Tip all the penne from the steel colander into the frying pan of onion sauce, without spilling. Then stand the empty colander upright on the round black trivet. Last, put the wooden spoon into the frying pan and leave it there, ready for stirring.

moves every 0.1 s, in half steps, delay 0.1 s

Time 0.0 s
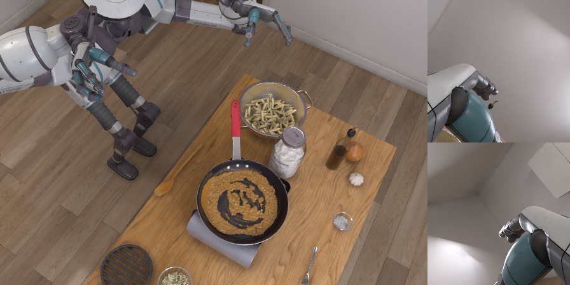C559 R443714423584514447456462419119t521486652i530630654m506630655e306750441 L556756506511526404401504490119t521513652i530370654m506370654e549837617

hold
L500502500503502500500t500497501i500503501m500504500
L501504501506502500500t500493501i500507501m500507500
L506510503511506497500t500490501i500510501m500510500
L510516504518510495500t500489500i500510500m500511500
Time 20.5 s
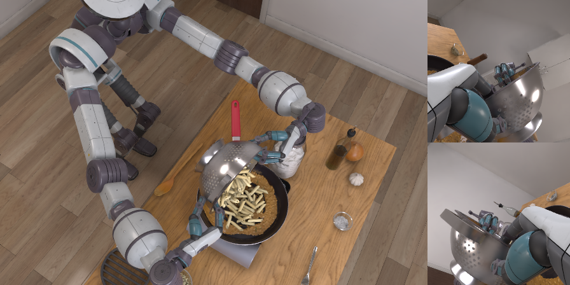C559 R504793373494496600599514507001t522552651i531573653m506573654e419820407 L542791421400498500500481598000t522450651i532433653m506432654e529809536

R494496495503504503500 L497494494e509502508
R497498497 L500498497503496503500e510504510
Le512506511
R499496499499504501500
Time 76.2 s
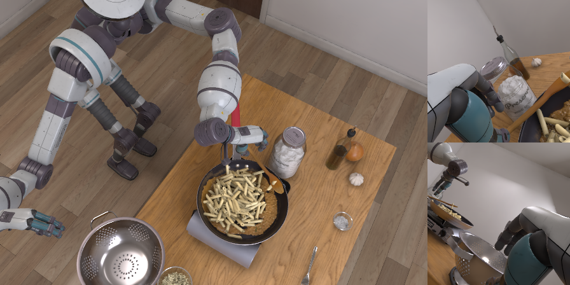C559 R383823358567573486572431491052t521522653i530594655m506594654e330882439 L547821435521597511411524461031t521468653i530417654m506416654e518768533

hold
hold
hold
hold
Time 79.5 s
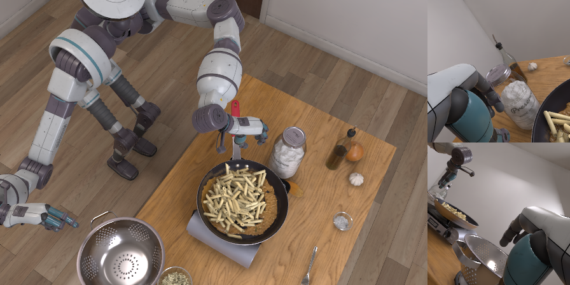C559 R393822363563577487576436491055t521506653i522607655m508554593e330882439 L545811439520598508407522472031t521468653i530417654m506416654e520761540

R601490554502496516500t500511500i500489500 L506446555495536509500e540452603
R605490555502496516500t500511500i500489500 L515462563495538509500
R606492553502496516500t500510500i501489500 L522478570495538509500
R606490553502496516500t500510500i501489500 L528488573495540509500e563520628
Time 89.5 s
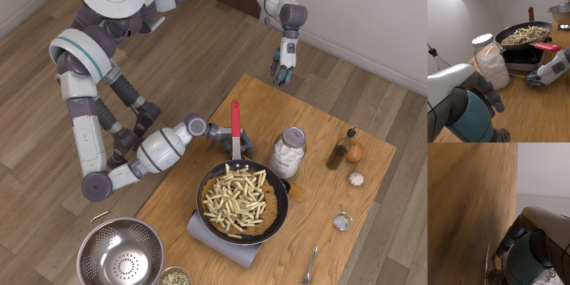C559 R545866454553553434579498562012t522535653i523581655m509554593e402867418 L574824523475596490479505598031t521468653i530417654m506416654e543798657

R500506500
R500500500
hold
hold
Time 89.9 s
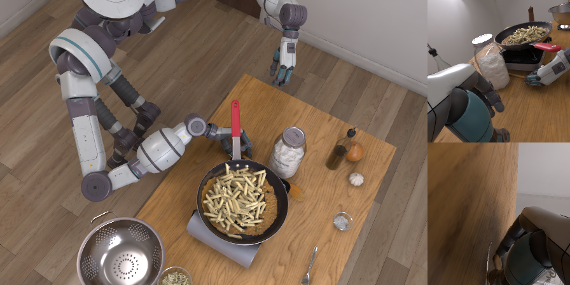C559 R545866454553553434579498562012t521535653i523581655m509554593e402867418 L574824523475596490479505598031t521468653i530417654m506416654e542798657

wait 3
Rt500502500
R501500499t500505500i500497500
R506500500t500506500i500495500
R506502500t500506500
Rt500505500i501495500
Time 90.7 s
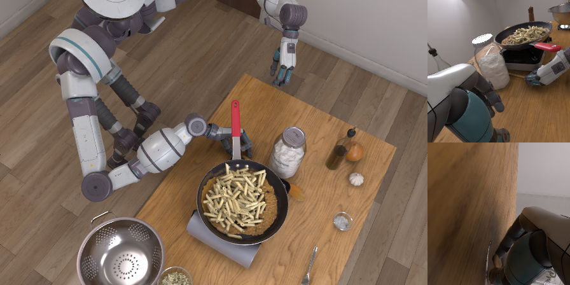C559 R545866454553553434579498562007t521539654i523578655m509554593e403867418 L574824523475596490479505598031t521468653i530417654m506416654e543798657

Rt500505500i501495500
Rt500505500i501494500
R500502497t500505500i501493500
Rt501506498i501493498m500500499
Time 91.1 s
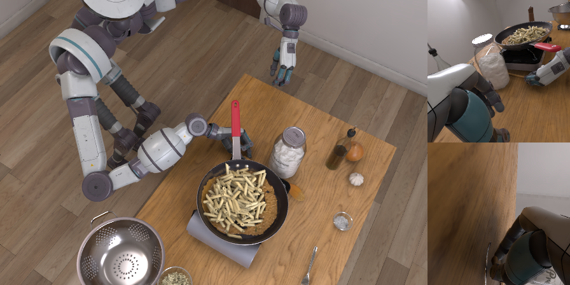C559 R545866454554553434578498562000t521544654i524575656m509554593e403867418 L574824523475596490479505598031t521468653i530417654m506416654e543798657

Rt502514494i503485494m500500497
Rt503522491i504477490m500499496
R500500500t503522491m500500496
R500502500503500500500i504479492m500500496
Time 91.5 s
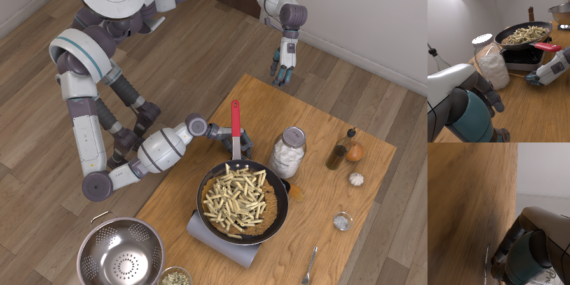C559 R546866454554553434578497562000t519549652i524571654m509554590e403867418 L574824523475596490479505598031t521468653i530417654m506416654e543798657

R499502499500500500500t505513495m500500496
R500504497503500500500m500500496
Rt505514495m500500496
Rm500500496
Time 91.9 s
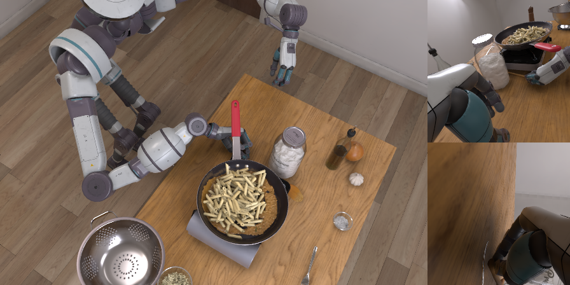C559 R546865454554553435578497562000t518554650i526566653m509554585e403867418 L574824523475596490479505598031t521468653i530417654m506416654e543798657

Ri502484493m500500496
Rm500501497
R499504499t506513495
R497498497t505505498i500492496m500500503
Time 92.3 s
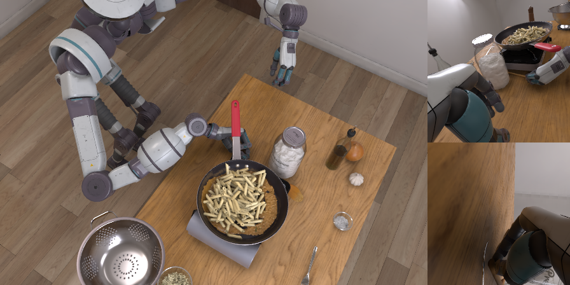C559 R546865454554554435578496562000t518555650i526566653m509554580e403867418 L574824523475596490479505598031t521468653i530417654m506416654e542798657

R498492496t504491502i498505500m500499509
Rt503483503i497513502m500498510
R500496500t503483503i498515503m500500506
R499498499t501489502m500500503
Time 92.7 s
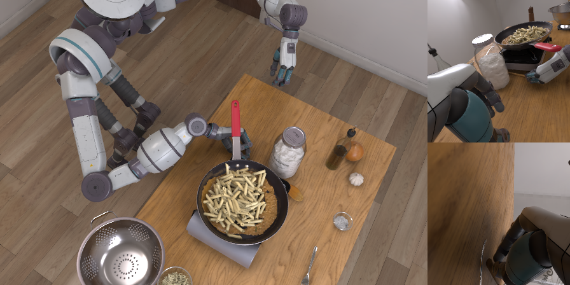C559 R545864453554554435578496562000t520547652i524571653m509553588e403866418 L574824523475596490479505598031t521468653i530417654m506416654e543798657

Rm500500503
R498500496m500500503
Rm500501502
hold
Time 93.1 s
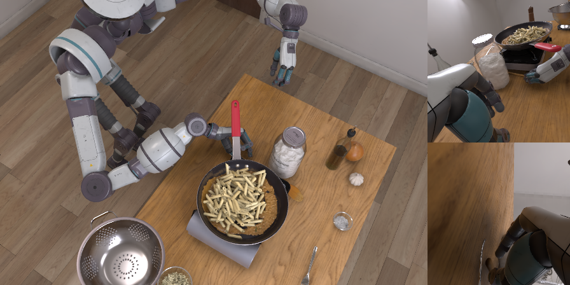C559 R545864453554554435578496562010t521536654i523580655m509553592e402866417 L574824523475596490479505598031t521468653i530417654m506416654e542798657

hold
hold
R497504500499500501500
R494510500497500503500
R496510502
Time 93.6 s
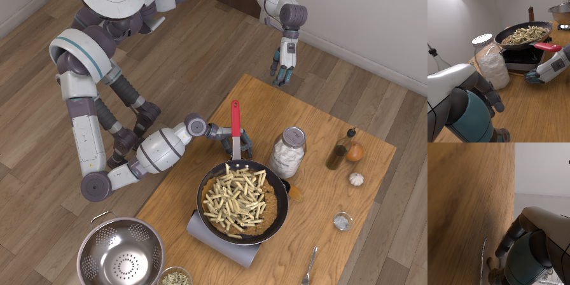C559 R545865453553554435578497562011t521536654i523580655m509554593e402866417 L574824523475596490479505598031t521468653i530417654m506416654e543798657

R499508501
hold
R500506500
hold
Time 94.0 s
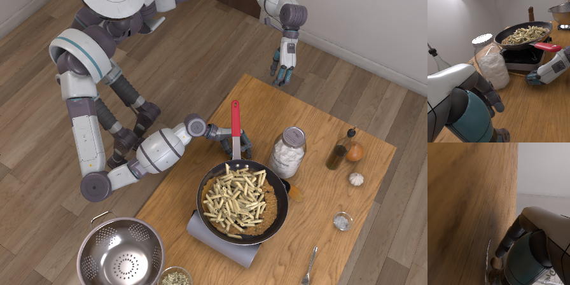C559 R544866453553554435578498562011t521536654i523580655m509554593e402866417 L574824523475596490479505598031t521468653i530417654m506416654e543798657

R500506500
R500500500
hold
hold
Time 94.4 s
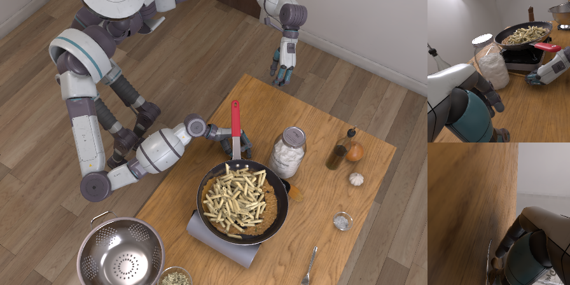C559 R544866453553554435578498562011t521536654i523580655m509554593e401866418 L574824523475596490479505598031t521468653i530417654m506416654e543798657

hold
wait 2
Rt500505500i500496500
Rt500506500i500495500
Rt500506500i500494500
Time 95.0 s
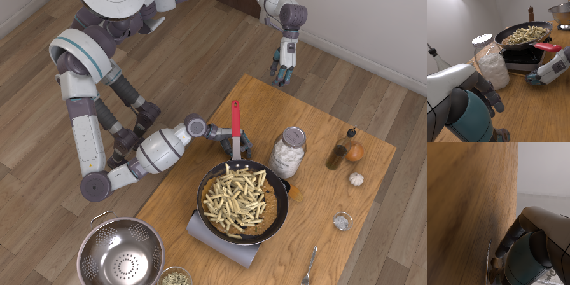C559 R544866453553554435578498562008t521538654i523579655m509554593e402866418 L574824523475596490479505598031t521468653i530417654m506416654e543798657

Rt500506500i501494500
Rt500505500i501494500
Rt500506500i501493500
Rt501503499i501495499
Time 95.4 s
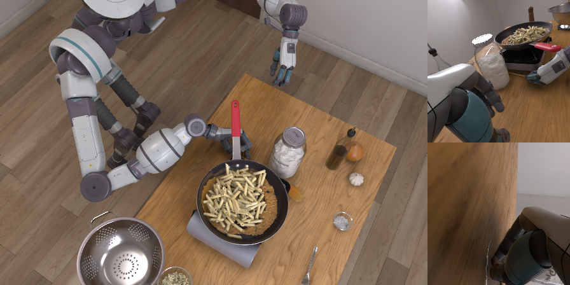C559 R544866453553554435578498562000t521544654i524574656m509554593e402866418 L574824523475596490479505598031t521468653i530417654m506416654e543798657

Rt501506497i501492497m500500497
Ri501493497m500499496
Rt501509498i501491498m500499496
Rm500500496
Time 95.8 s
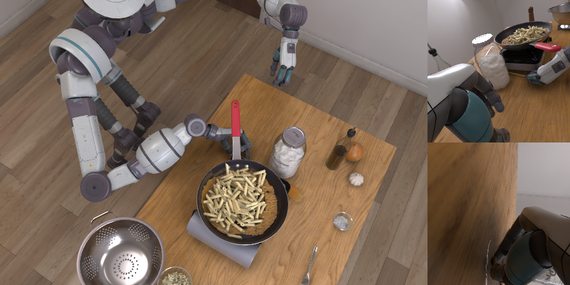C559 R544866453553554435578498562000t521544653i524572655m509554590e402866418 L574824523475596490479505598031t521468653i530417654m506416654e543798657

Rm500500496
hold
R500500500m500500496
hold
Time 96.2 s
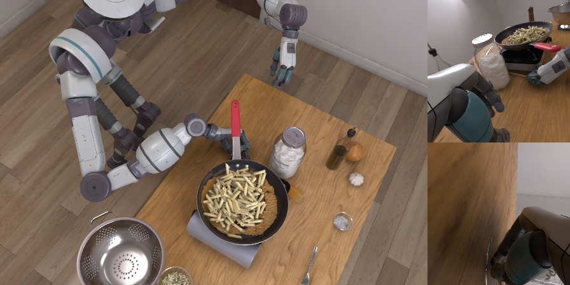C559 R544866453553554435578498562000t520545654i524572656m509554585e402866418 L574824523475596490479505598031t521468653i530417654m506416654e543798657

R501498499
R501496499t503508498m500501498
R500494500
R497492500
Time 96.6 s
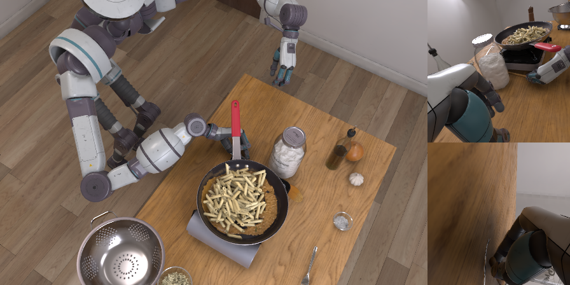C559 R544865453553554435578498562000t520547653i524570656m509554582e402866417 L574824523475596490479505598031t521468653i530417654m506416654e543798657

R497490500t503505499i501493498
R497490500t501504499
R497490503t501503499
R496492504t500502499i500497499m500500501
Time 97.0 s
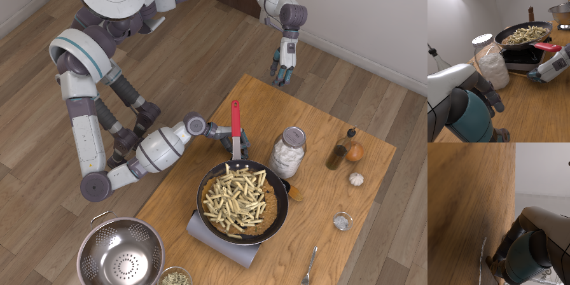C559 R544863453553554435578498562000t521550653i525567655m509555581e402865417 L574824523475596490479505598031t521468653i530417654m506416654e543798657

R494494503t501503499i501496499
R497496500
Rt501504499i501495498m500500499
hold
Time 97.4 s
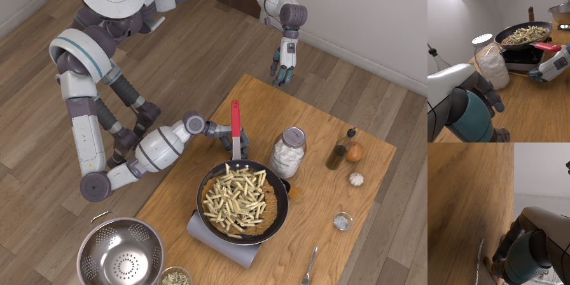C559 R543862454553554435578498562000t522550652i525566655m509555582e402865417 L574824523475596490479505598031t521468653i530417654m506416654e543798657

hold
Rt500502500i500498500
Rm500500502
Rt500499500i500500499m500500503
R503504500t500493500i499506500m500500507
R506504500t500488500i498512500m500499509
